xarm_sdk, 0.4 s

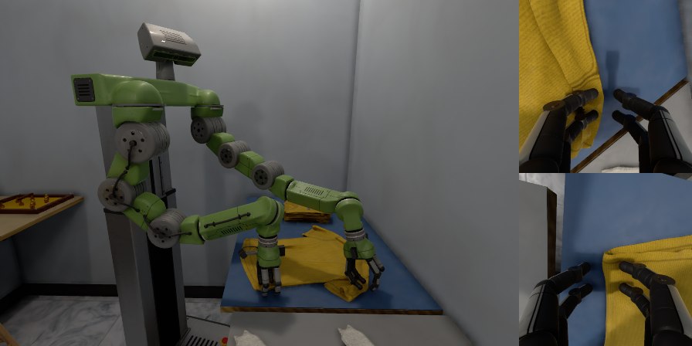R 421 -118 16, 0 0 -100, -46 89 0, 39, tips 18 -28 147, 18 28 147, -18 28 147, -18 -28 147. L 722 -28 21, 29 -11 -95, 89 -34 31, 20, tips 18 18 146, 18 -18 146, -18 -18 146, -18 18 147. Base. Camera 601 -816 563, -27 93 -24, 96 28 -1
right.set_servo_cartesian([421.4, -118.1, 16.3, 179.9, 0.2, -152.6])
right.set_gripper_position(264)
right.move_thumb(18.3, -27.6, 146.8)
right.move_index(18.4, 27.6, 146.8)
right.move_middle(-18.4, 28.5, 146.6)
right.move_ring(-18.4, -28.1, 146.7)
left.set_servo_cartesian([722.4, -27.7, 21.3, 162.0, 0.0, 69.1])
left.set_gripper_position(137)
left.move_thumb(18.3, 18.1, 146.2)
left.move_index(18.4, -18.2, 146.4)
left.move_middle(-18.4, -18.2, 146.3)
left.move_ring(-18.4, 18.4, 146.7)
base.move(0.0, 0.0, 0.0)

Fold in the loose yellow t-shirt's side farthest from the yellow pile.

right.set_servo_cartesian([420.7, -117.8, 13.6, 180.0, 0.1, -152.7])
right.set_gripper_position(279)
right.move_thumb(18.3, -27.8, 146.8)
right.move_index(18.4, 29.4, 147.5)
right.move_middle(-18.4, 29.8, 147.2)
right.move_ring(-18.4, -27.8, 147.0)
left.set_servo_cartesian([724.3, -28.6, 14.9, 162.1, 0.0, 69.1])
left.move_thumb(18.3, 19.0, 146.2)
left.move_index(18.4, -18.1, 146.3)
left.move_middle(-18.4, -18.2, 146.4)
left.move_ring(-18.4, 19.2, 146.7)
